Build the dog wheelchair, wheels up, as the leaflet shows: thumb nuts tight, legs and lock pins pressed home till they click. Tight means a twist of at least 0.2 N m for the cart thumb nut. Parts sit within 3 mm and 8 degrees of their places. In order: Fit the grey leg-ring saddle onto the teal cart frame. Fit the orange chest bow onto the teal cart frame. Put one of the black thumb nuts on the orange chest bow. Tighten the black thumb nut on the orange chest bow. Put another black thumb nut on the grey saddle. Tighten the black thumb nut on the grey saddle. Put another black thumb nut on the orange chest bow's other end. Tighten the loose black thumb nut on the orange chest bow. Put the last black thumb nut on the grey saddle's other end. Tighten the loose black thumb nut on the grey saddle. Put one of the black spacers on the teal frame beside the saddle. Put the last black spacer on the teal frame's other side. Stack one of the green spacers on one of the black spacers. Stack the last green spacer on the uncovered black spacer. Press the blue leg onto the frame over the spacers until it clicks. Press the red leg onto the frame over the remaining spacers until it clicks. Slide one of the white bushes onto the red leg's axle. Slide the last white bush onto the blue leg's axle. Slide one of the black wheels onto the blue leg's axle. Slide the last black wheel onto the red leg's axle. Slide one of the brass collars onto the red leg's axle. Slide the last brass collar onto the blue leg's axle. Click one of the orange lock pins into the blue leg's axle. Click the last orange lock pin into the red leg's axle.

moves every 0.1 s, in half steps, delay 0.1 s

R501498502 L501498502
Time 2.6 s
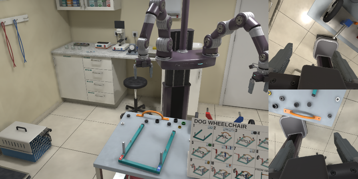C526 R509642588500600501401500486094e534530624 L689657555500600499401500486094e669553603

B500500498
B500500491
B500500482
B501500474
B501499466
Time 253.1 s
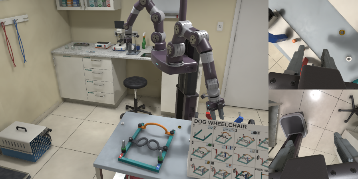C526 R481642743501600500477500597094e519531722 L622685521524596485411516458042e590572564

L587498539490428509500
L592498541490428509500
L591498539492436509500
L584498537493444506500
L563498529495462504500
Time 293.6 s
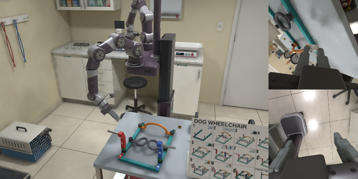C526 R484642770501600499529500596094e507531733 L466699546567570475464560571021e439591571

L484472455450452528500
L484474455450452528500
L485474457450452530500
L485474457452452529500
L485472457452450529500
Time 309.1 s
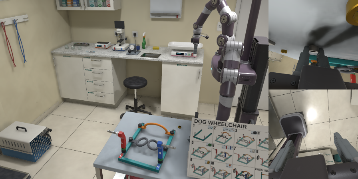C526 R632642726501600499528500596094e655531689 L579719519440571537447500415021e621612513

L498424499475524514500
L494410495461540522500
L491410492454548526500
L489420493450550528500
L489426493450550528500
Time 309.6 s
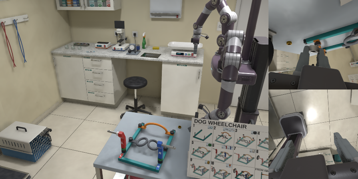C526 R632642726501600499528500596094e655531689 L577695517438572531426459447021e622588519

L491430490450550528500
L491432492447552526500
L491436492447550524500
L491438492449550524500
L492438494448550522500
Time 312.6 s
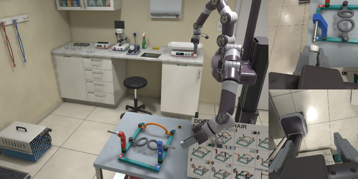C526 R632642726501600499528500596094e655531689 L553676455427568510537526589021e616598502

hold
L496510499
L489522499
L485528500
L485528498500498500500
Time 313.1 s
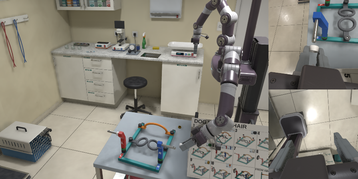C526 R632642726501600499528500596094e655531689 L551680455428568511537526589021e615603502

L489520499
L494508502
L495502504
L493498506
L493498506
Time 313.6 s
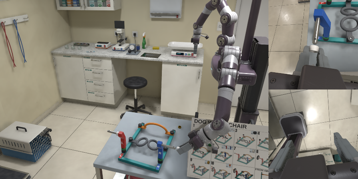C526 R632642726501600499528500596094e655531689 L548684455428568510537526589021e614608503

L493498504
L493498504
L493498504
hold
hold
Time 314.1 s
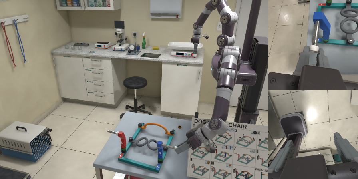C526 R632642726501600499528500596094e655531689 L546684455428568510537526589021e612608503

hold
hold
L499496502
L486496508499500498500
L469498516
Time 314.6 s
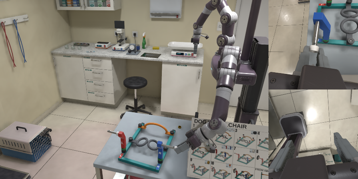C526 R632642726501600499528500596094e655531689 L545684456428568510537526589021e612608503

L456498521
L453498523
L454496522
L464496519
L477498513
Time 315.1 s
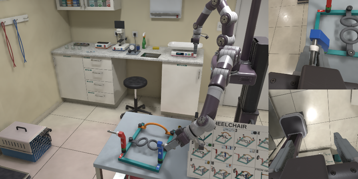C526 R632642726501600499528500596094e655531689 L532684461428569510537525589021e605609507

L488498508498500501500
hold
L501496502500500500515
hold
hold
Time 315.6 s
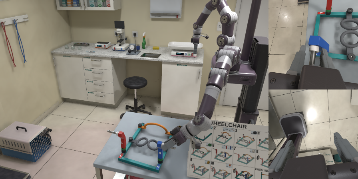C526 R632642726501600499528500596094e655531689 L530684462428569510537526589036e604609507

hold
L504494501
L521482500
L535468498
L541462496
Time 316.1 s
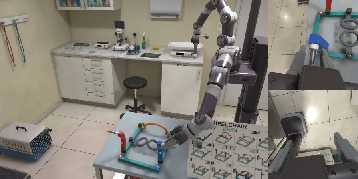C526 R632642726501600499528500596094e655531689 L533681462428569509537526589036e605607507

L541460496501498498508
L551456495505492490500
L565450495508484485500
L582442501510476478500
L597434509513472473500
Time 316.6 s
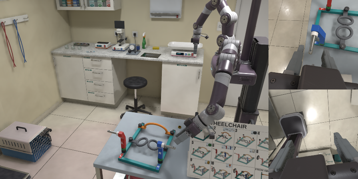C526 R632642726501600500528500596094e655531689 L550668460435576504527518594044e612583508

L606432512514466471500
L607436514516464468500
L609442515516462468500
L613450516516460468500
L616460519516460468500
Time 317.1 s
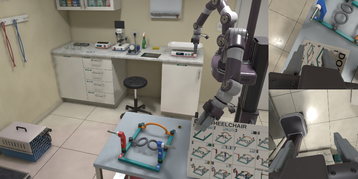C526 R632642726501600500528500596094e655531689 L576653463454589496499503600044e621561515

L618468525516460470500
L621476533516458470500
L620484539517458472500
L620492545519458471500
L616500553519460473500
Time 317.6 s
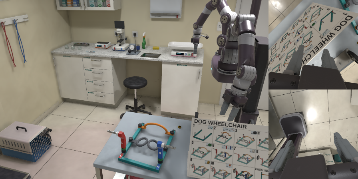C526 R632642726501600500528500596094e655531689 L612646472482598498456494590044e633544525

L612510560522460475500
L607518564522462477500
L602526568522462477500
L595538572524464476500
L587550574525466478500
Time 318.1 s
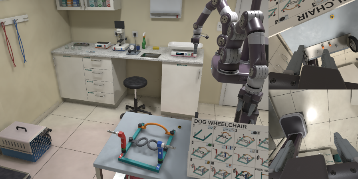C526 R632642726501600499528500596094e655531689 L640653490500599515425490566044e642543526

L581558574525468478500
L574568572525470478500
L566576568523472479500
L563580565521476479500
L563580563519478480500
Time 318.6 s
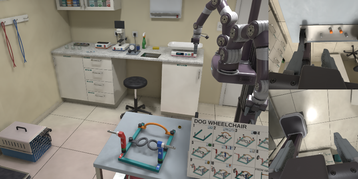C526 R632642726501600499528500596094e655531689 L658670507509593536410492543044e649553519

L558576556514482483500
L551566545511486486500
L537546533507490489500
L523530522504496493500
L512518513
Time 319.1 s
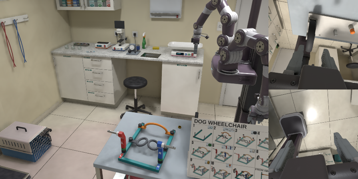C526 R632642726501600499528500596094e655531689 L672687519513587548404499529044e659570511

L506510507499498498500
L503504503
hold
hold
hold
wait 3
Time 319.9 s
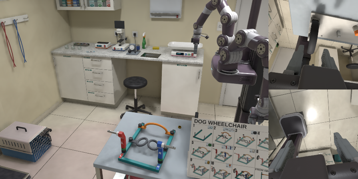C526 R632642726501600499528500596094e655531689 L673689520514586548404500528044e660573510

hold
L501514504
L504528507500502500500
L505528509
L505524511
L504522513
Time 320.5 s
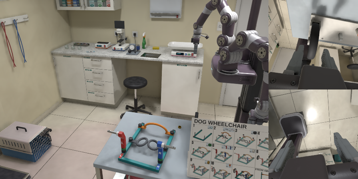C526 R632642726501600499528500596094e655531689 L674696522514586548404499529044e662578509

L502520514
L503516510
L500512508
L499506504
hold
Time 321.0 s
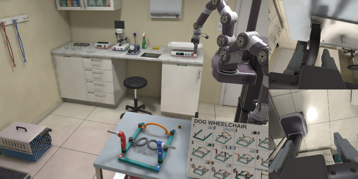C526 R632642726501600499528500596094e655531689 L675700524514586548404499529044e663582509

hold
L501498502499500498460
L501498502499500498460
L498498501500500500474
hold
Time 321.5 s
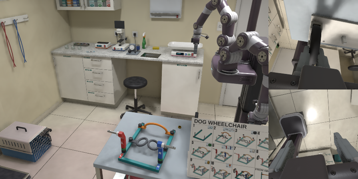C526 R632642726501600499528500596094e655531689 L675700524515586548404500529020e663582509

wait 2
L501478502
L500454500
L498446501498500501500
L497442497498500499500
L487428485493500498500
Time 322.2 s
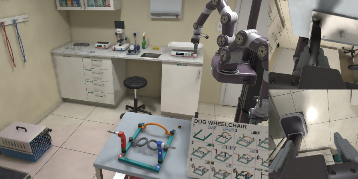C526 R632642726501600500528500596094e655531689 L675692524515587547404500529020e662574511

L475416474491502498500
L466408464487502498500
L460402458485502498500
L457400454483502499500
L458402452481502499500
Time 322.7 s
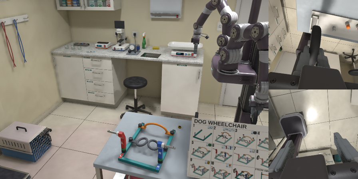C526 R632642726501600500528500596094e655531689 L667666514518592535405507531020e651548525

L458402450479502500500
L455404447479502500500
L450406446480504502500
L446408445478504504500
L437416442478504504500
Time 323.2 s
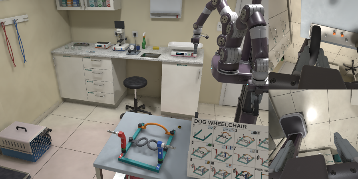C526 R632642726501600499528500596094e655531689 L654639500519597514406514532020e643533541

L427426438478504504500
L416440435481502506500
L408452436481502508500
L401468436481504508500
L397480435481504508500
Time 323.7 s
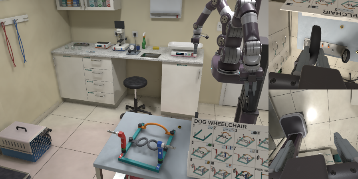C526 R632642726501600499528500596094e655531689 L632622483515599496406516531020e636531543

L394492438484504509500
L391504443486504510500
L392516447486504510500
L393528451488504510500
L396542458491504511500
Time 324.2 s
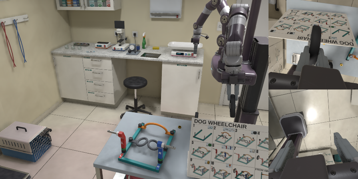C526 R632642726501600499528500596094e655531689 L603623467508598483406513533020e624538533

L399556462491504511500
L409568467493504511500
L415576473495504510500
L420584478495504510500
L425588481495504510500
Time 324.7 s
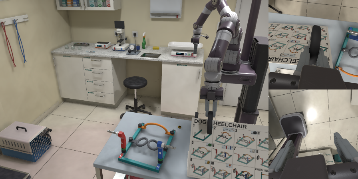C526 R632642726501600499528500596094e655531689 L580639459500598478407508535020e613551524

L428590482497504509500
L428590484498504509500
L435584486498504507500
L443572486498502507500
L459554489
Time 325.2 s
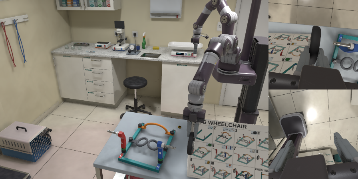C526 R632642726501600499528500596094e655531689 L560663453493597477408503538020e600573515

L475534495
L487516498499502502500
L496508499
L500502500
hold
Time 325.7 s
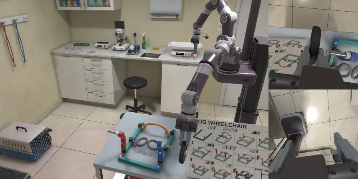C526 R632642726501600499528500596094e655531689 L553673452491597477408500539020e597585513

hold
hold
hold
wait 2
L505496503
hold
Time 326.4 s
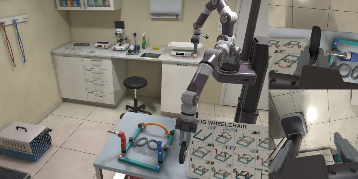C526 R632642726501600499528500596094e655531689 L553673451491597477408500539020e597585513

hold
hold
L494494514
L485494527499500502500
L487496527
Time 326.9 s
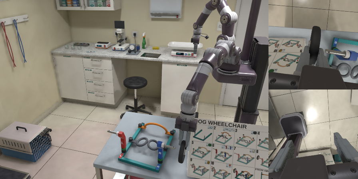C526 R632642726501600500528500596094e655531689 L552673453490597476408500539020e596584514

L491494517
L493496511
L493496504
L493498504
L492498507
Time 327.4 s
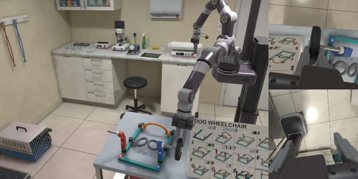C526 R632642726501600499528500596094e655531689 L549672456490597476408500539020e595582516

L492496507
L495496506
L499496502
L501496502
hold
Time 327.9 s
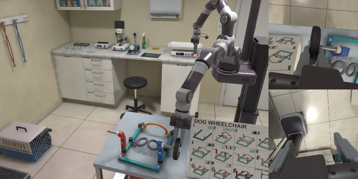C526 R632642726501600499528500596094e655531689 L547673457490597476408500539020e593583517

hold
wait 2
L484496509500498500500
L463496517
L453496523
L453496523
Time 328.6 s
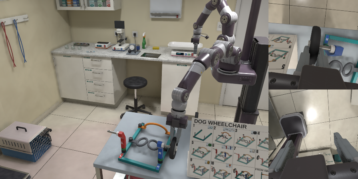C526 R632642726501600499528500596094e655531689 L540672460490597476407500538020e590587519

L467496516
L484496509
L495496506
L501496502498500501510
hold
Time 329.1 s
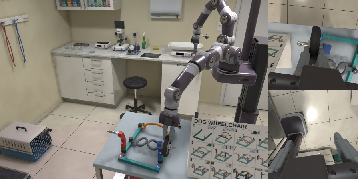C526 R632642726501600499528500596094e655531689 L535672462490597476407500538020e587590520

hold
hold
L505496503
L506478507
L508460512
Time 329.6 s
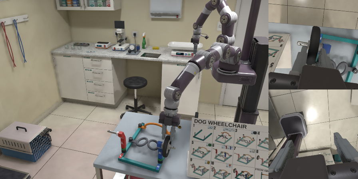C526 R632642726501600499528500596094e655531689 L535672463490596476408500538030e587589520

L510462518502500499500
L509474524504500499514
L514486546506498498500
L523496570510498497500
L536498593517498495500
